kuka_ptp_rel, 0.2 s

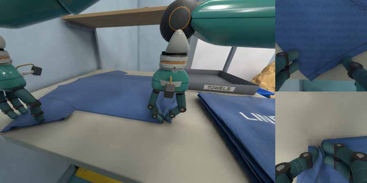R joints 87 33 -67 102 72 -94 -4, 427 -1 16, 0 0 -100, 2 100 0, 3, tips 0 -10 143, 12 10 145, -12 9 144. L joints 116 -3 125 131 -76 -78 -16, 322 398 24, 1 -1 -100, -1 -100 1, 74, tips 0 46 146, 12 -45 147, -12 -45 147. Torso joints 423. Base. Head 14 26. Camera 190 23 207, 87 22 -43, 25 -97 0

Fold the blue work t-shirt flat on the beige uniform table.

R: GRIP(0.0)
L: PTP_REL {A1 -0.36, A2 0.13, A3 0.18, A4 -0.18, A5 0.38, A6 0.07, A7 -0.14}
L: GRIP(74.5)
